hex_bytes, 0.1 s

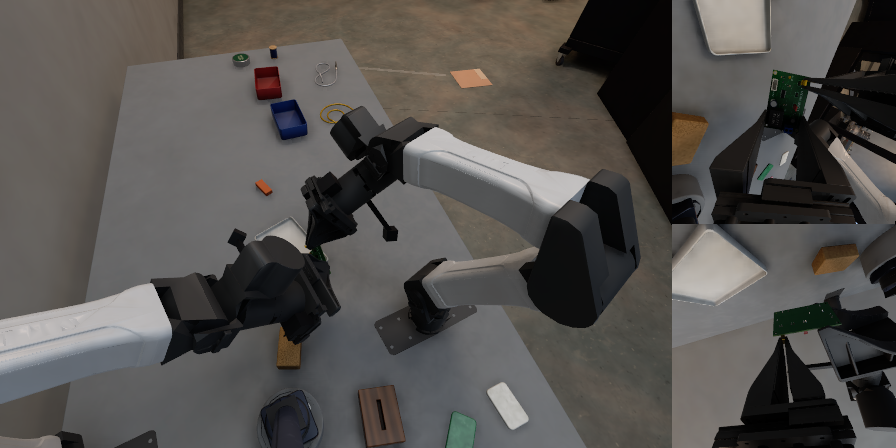R -41 501 334, -78 54 -31, 31 -11 -95, 4. L -35 517 285, 58 70 42, 64 -71 29, 44. Camera 637, 0 80 60, 100 0 0

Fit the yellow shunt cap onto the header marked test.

80A8048068087FA814FFF8008008008008008007B5
